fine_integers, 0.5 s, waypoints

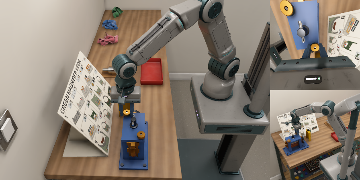R 503 275 1025, 0 0 -100, 100 3 0, 28. Base. Camera 431 913 1684, 4 -76 -65, -100 -4 -2
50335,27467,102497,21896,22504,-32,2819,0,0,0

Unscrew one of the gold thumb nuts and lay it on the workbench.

50318,27529,102442,6544,30699,-16,0,70,0,1
